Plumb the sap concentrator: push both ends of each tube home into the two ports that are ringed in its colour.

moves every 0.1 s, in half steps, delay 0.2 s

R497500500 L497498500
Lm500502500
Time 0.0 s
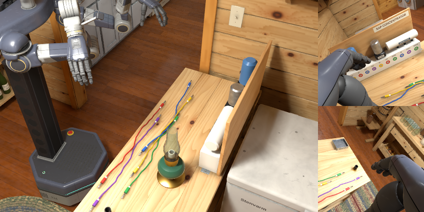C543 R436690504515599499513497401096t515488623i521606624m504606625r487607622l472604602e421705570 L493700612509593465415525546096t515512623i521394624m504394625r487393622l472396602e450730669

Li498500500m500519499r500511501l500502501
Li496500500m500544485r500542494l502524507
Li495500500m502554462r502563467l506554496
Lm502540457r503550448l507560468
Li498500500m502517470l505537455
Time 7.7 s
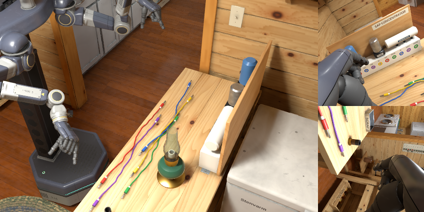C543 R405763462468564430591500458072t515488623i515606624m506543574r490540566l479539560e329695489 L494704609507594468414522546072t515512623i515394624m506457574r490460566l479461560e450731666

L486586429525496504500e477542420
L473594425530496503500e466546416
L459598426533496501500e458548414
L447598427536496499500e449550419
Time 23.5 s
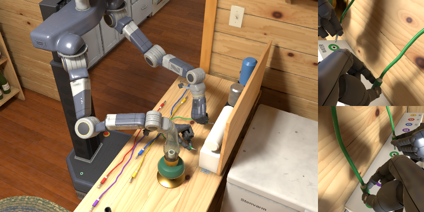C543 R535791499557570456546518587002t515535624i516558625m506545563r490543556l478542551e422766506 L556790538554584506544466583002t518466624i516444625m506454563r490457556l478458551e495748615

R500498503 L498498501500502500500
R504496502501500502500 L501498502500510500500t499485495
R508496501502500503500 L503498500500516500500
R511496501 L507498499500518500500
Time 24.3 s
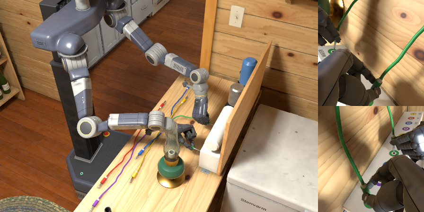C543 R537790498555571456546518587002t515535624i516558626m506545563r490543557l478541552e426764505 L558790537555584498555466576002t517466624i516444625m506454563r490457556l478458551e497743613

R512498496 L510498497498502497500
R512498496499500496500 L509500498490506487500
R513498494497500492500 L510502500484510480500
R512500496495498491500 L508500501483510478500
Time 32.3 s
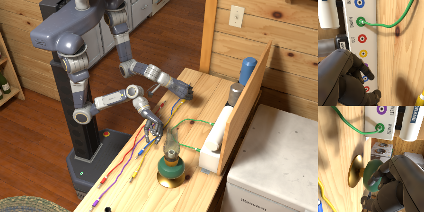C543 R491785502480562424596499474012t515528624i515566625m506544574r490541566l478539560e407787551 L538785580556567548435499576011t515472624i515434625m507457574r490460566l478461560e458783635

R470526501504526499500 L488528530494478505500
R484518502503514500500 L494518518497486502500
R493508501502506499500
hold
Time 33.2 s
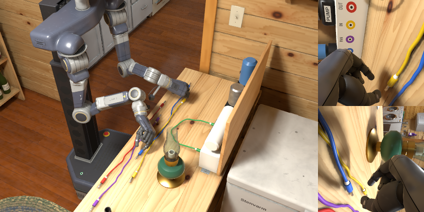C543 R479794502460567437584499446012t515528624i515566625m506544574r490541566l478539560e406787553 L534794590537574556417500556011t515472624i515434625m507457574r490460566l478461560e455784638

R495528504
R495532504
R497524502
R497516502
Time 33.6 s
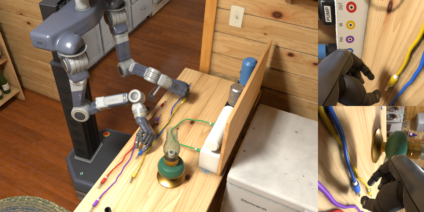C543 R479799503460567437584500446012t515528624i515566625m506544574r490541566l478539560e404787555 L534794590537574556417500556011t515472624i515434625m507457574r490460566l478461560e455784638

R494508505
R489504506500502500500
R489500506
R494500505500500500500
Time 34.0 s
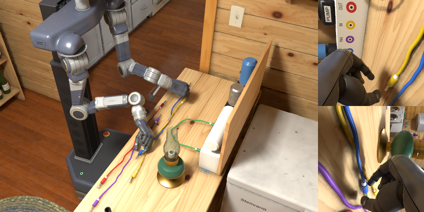C543 R478802504459567437584500445012t515528624i515566625m506544574r490541566l478539560e402787559 L534794590537574556417500556011t515472624i515434625m507457574r490460566l478461560e455784638

R501502502
R505504496
R503508498i500499500
R500508500
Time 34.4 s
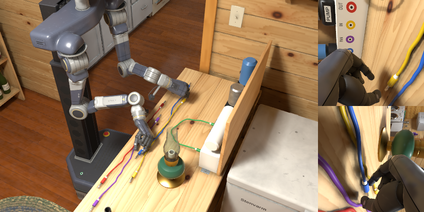C543 R478803504459567437584500445012t515528624i515566625m506544574r490541566l478539560e402787559 L534794591537574556417500556011t515472624i515434625m507457574r490460566l478461560e455784638

R498504501
hold
Rt500501500i500498500
Rt500505500i500495500
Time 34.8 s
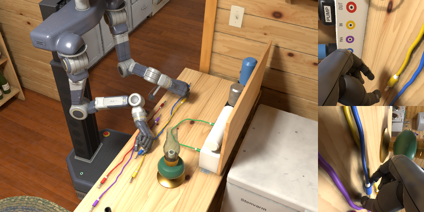C543 R478804503459567437584500445011t515528624i515565625m506544574r490541566l478539560e402787559 L534794590537574556417500556011t515472624i515434625m507457574r490460566l478461560e455784638

hold
Rt500504500i500494500
Rt500504500i501494500
Rt500504500i501494500
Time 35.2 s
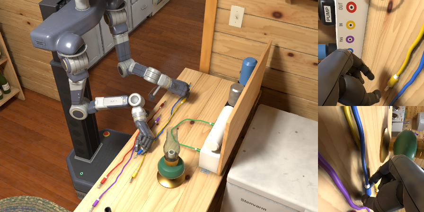C543 R478804503459567437584500445005t515532624i515561626m506544574r490541566l478539560e402787559 L534794590537574556417500556011t515472624i515434625m507457574r490460566l478461560e455784638

Rt500501500i500496499
Rt501508497i502490496m500500498r500500499l500500499
Rt501512496i502487495m500500497r500500497l501500497
Rt501509497i501492497m500500497
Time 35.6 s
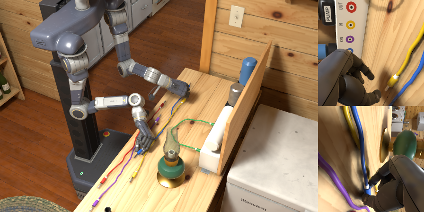C543 R478804503459567437584500445003t515533625i516559626m506544574r490541566l478539559e402787559 L534794591537574556417500556011t515472624i515434625m507457574r490460566l478461560e455784638

Rt501507498i501493498m500500497r500500497l501501497
Rm500500497r500500497
Rm500500497r500500497l500500498
Rm500500497r500500497l500500498
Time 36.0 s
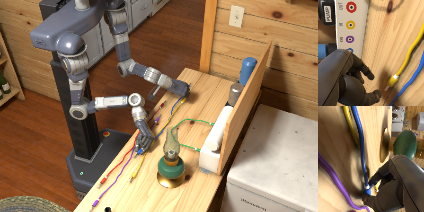C543 R478804503459567437584500445002t515533624i516558626m506544570r490540562l479540556e402787559 L534794590537574556417500556011t515472624i515434625m507457574r490460566l478461560e455784638

hold
R498496501m500500497r500501497l500501498
R503486500500498500500
R510474497500494500500m500500497
R519466492500490500500r499501499l500501499
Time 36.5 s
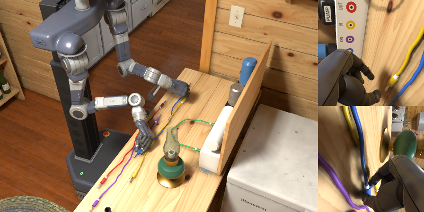C543 R478804503459567437584500445003t515533624i516558626m506544566r490541558l479540553e402787559 L534794590537574556417500556011t515472624i515434625m507457574r490460566l478461560e455784638

R529468488500484500500
R536480482500480500500
R539496482500480500500
R536514484500482500500
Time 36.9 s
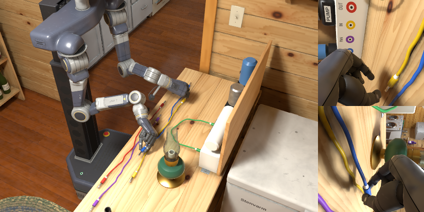C543 R484798501466567434589500454003t515533624i516558626m507544564r490542557l478541552e405787555 L534794590537574556417500556011t515472624i515434625m507457574r490460566l478461560e455784638

R526524487499484498500
R514524492499490498500t501508498
R506522498i501492497m500501499r500501499
R503514500500498500500i501493498
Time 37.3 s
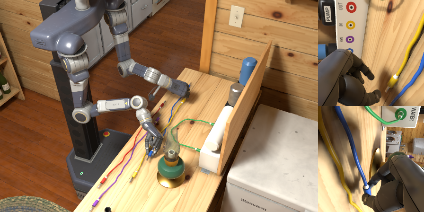C543 R491801497474566430594500465003t515533624i516558626m507544564r490542557l478541552e407787553 L534794590537574556417500556011t515472624i515434625m507457574r490460566l478461560e455784638

R503508500t501505499i501495499
R501504502t500501500i500499500m500499501r500499500
Rt500499500i500501500
Rt500498500i500503500
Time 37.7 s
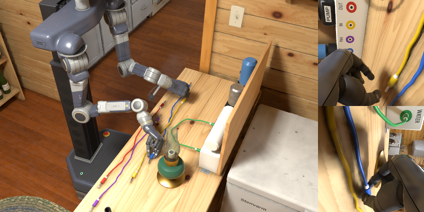C543 R492804497475566429594500467003t515533624i516558626m507545563r490543556l478541552e406787553 L534794590537574556417500556011t515472624i515434625m507457574r490460566l478461560e455784638

Rt500497500i499504500
Rt500495500i499507500m500500501r500500501l500500501
Rt500497500m500499505r500500502
Rm500500504r500499506l501498505
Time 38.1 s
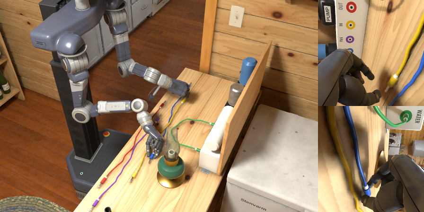C543 R492804497475566429594500467008t515530625i515561626m507544564r490542557l478541552e406787553 L534794590537574556417500556011t515472624i515434625m507457574r490460566l478461560e455784638

Ri500501500m500500503r500499504l500499504
Rm500500502l500499502
Rr500500502l500500502
Rm500500502
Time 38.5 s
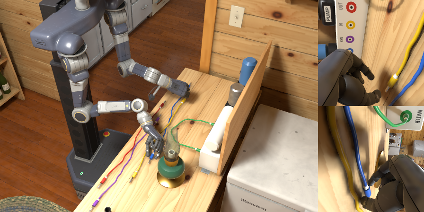C543 R492804497475566430594500467012t515528625i515566626m507544569r490541562l478540556e406787553 L534794590537574556417500556011t515472624i515434625m507457574r490460566l478461560e455784638

Rm499500502r500500502
Rm499500502r500500502l501500502
Rm500500502r500500502
R498496501m500500502r500500502
R497488500m500500502l500499501
R493478495m500500502
R487466487
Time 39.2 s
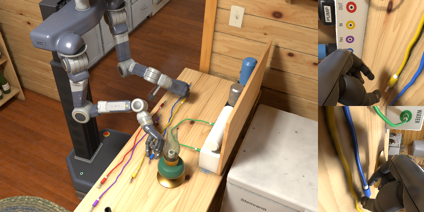C543 R492804497475566430594500467012t515528625i515566626m506543573r490541566l479540559e406787553 L534794590537574556417500556011t515472624i515434625m507457574r490460566l478461560e455784638

R480456475500504500500
R468456456497506500500
R458464444497508500500
R453476437498510501500
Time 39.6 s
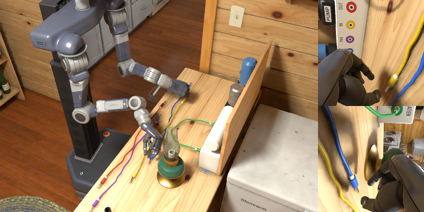C543 R488795490473566430594500465012t515528625i515566626m506543574r490540566l478539560e407787552 L534794590537574556417500556011t515472624i515434625m507457574r490460566l478461560e455784638

R452488436498510501500
R455500439498508501500
R460508450497506500500
R474510467497504500500
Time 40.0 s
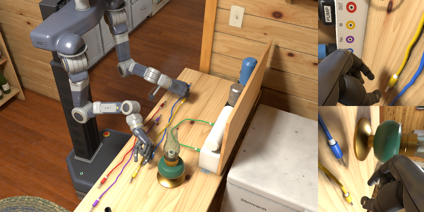C543 R479792478469565431591500459012t515528625i515566626m506543574r490540566l478539560e407787553 L534794590537574556417500556011t515472624i515434625m507457574r490460566l478461560e455784638

R484506482498504501500
R492502493
hold
hold
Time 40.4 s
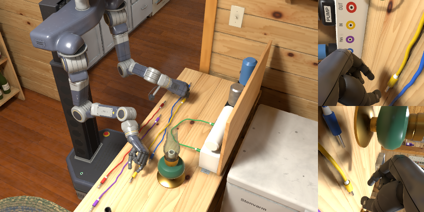C543 R474794471466564432590500456012t515528625i515566626m506543574r490540566l478539560e406787554 L534794590537574556417500556011t515472624i515434625m507457574r490460566l478461560e455784638

R500504503 L498506501500498500500
R500514503500498500500 L497514500500496500500
R500522503 L497522500500494500500
R500528503499498498500 L497530500500494500500
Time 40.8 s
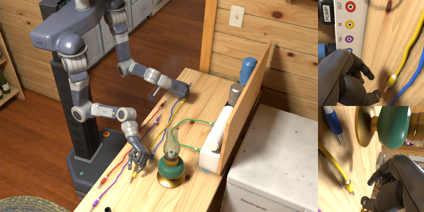C543 R474796471466564431590500456012t515528625i515566626m506543574r490540566l478539560e406787555 L533795590536574556416500554011t515472624i515434625m507457574r490460566l478461560e455784638

R500530503499498498500 L498532501499496498500
R498528501500498500500t500505500i500494500 L498530501t500497500i500503500
R497520502t500506500i500493500 L498522501500498500500t500496500i500504500
R500514503i501492500 L498514501
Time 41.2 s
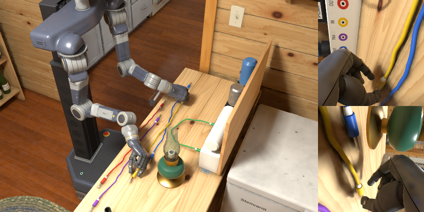C543 R474802471467564431590500457010t515529625i515565626m506543574r490540566l478539560e405787558 L533802590535574557414500552010t515471624i515435625m507457574r490460566l478461560e455785639

R498506501t500505500i501492500 Lt500497500i501504500
Rt500501500i501493500 L498502501t500497500i501504500
R498500501t501505499i501494498 Lt500497500i500504500
Rt502511496i502488495m500500498r500500498l501501498 Lt500497500i501505500
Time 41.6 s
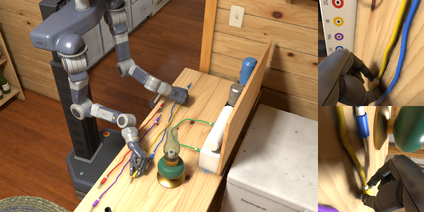C543 R474804471468564430591500458003t514533625i516558627m506543574r490540566l478539560e404787559 L533804590534574558414500551004t515467624i516439625m507457574r490460566l478461560e455785639

Rt503518493i503483492m500500497r500500497 Lt500498500i500504499
Rt503519493i503482492m500500497r500500497l501500497 Lt501492497i502510496m500500498r500500498l501499498
R500498503m500500497r500500497l501500497 L500500503t502486495i503515494m500500497r500500497
R502490503500498500500m500500497r500500497 L501492502501502502500t502484494i503516494m500500497r500500497l501500497
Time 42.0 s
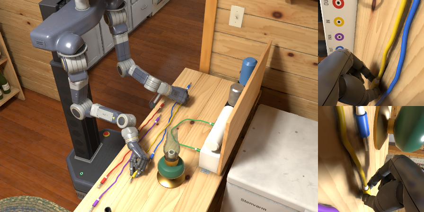C543 R474804471467564431591500457001t514534624i516557626m506543572r490540564l479540558e404787559 L533804590535574558414500551002t515466624i516441626m507457574r490460566l479461559e455785639

R508476507500494500500m500500497r500500497l500500498 L506482501504504502500m500500497r500500497l501500497
R517456515500484503500i503482493m500500497r500500497l500500498 L517464499508510504500t501490497i501511497m500500497r500500497
R528442529500476503500 L529452498515516506500t500494499i500507498m500500497r500500497l500500498
R544440549501468504500m500500497r500501497l500501498 L546448497521520507500m500500497r500500497l500500498
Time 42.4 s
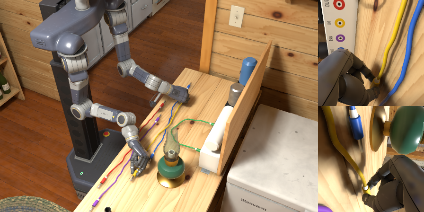C543 R475801472470564430592501461001t514534624i516556626m506544568r490540560l479540555e404787558 L534801590535573559415498553001t515465624i516441625m507457570r490460562l479461556e455784638

R556448565501464504500 L562452497525526509500m500500497l500500498
R564460575499462506500m500500497l500501498e506498469 L570462501527528509500t501492497m500500497r500499498l500499498
R566470580499464506500 L568470505527528509500t502490497i502509497m500500497r500499498
R563476580501466504500m500501498r500501499l500501499 L566476509527528509500t502488496i502511496m500499498l500499499
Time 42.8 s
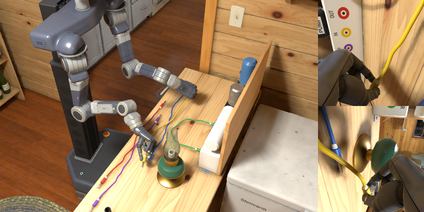C543 R487789483486564424599504485001t514534624i516556626m507544565r490541557l479540552e406787555 L546791589541565564426483565002t515466624i516441625m507456566r490460559l479460553e462781631

R566480583502466503500 L562480515527528509500t501487496i502513496m500499498r500499498l500499499
R567486582501468504500 L558484518526528510500t501485495i502514495l500499499
R567488582501470504500r499501499 L554486524526528510500t502484494i503516494r499499499
R567490582501470504500 L549490527527528509500r499498499
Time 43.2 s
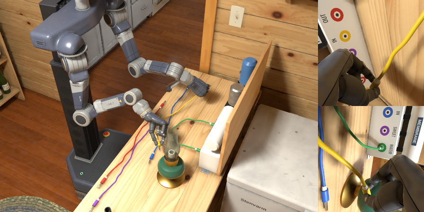C543 R505784503506563423599508515002t514534624i516556626m507545563r490542556l478542551e411786545 L563785592552553567446460574002t515465624i516442626m507455563r490458556l478459552e474774627

R569492581501470504500 L545492531527530509500
R569494581502470503500 L540494535527528509500
R569496581502470503500 L538496539527528509500e521490507
R569498581501470504500 L535498538526528510500t501490497i500511496
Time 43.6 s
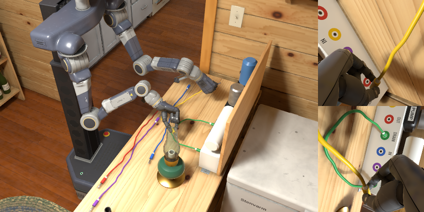C543 R521783522522565427592512537002t514534624i516556626m507545563r490543556l478542551e422783535 L574783598563543565465441573001t515465624i517442626m507455563r490457556l478458551e481771628

R569498581501470504500 L533500538526528510500t501494499i499507498
R569500581502468503500 L529500541527528509500
R569502578502468503500 L528504542527528509500
R571502577501468502500 L527506540527528509500t501493498r500500501
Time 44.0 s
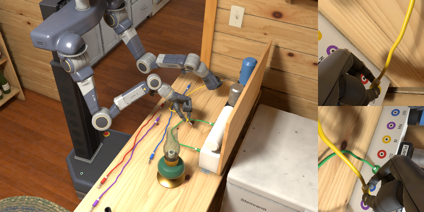C543 R536783538534566433582514555002t514534624i516556626m507545563r490543556l478542551e433778531 L582783605572536559483426566002t515466624i516441626m507455563r490457556l478458551e484770630

R574504574501468502500 L528506539527528509500
R576510570501468504500e568454500 L528510536527528509500
R576514565501466504500 L530516532527528509500
R571522551502468503500 L531522524525524509500
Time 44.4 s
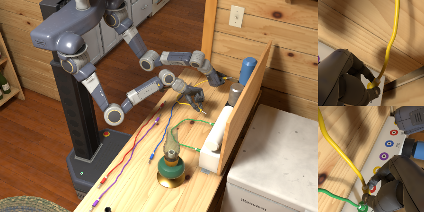C543 R555784557548568444564517575002t514534624i516556626m507545563r490543556l478542551e452768530 L590785615583530548504412548002t516465624i516441626m507455563r490457557l478458551e488769636

R563526535502474503500 L530526515521520507500
R544522514501482502500 L524522504514514504500
R523516500502490499500 L514516499507508502500
R508510494 L505508496
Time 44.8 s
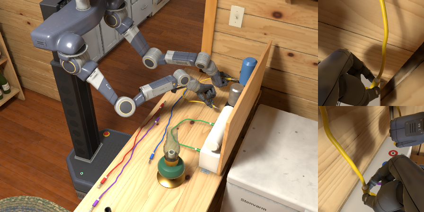C543 R569789566555570454548518586002t514534624i516556626m507545563r490543556l478542551e461761533 L597790618588527540514407532002t516465624i516441626m507455563r490457557l478458551e491767637

hold
L497496500500500500500
hold
L497498500
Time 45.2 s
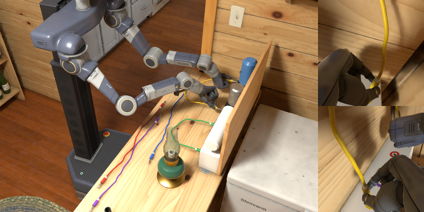C543 R571791565557569456546518587002t515534624i516556626m507545563r490543556l478542551e462759533 L598792617588527538516406530002t516465624i516441626m507455563r490457557l478458551e493766637

hold
L498498497
R496500498 L496498495
Lt499494498i501508497m500500501
hold
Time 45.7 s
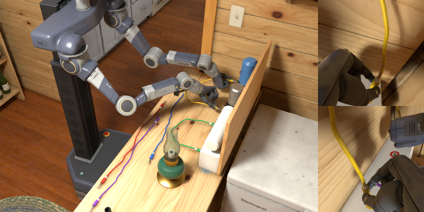C543 R571791565557569456546518587002t515534624i516556626m507545563r490543556l478542551e462759533 L598792617588527538516406530002t516465624i516441626m507455563r490457557l478458551e493766637

hold
hold
hold
R502496503498498497500 L502500499501500502500
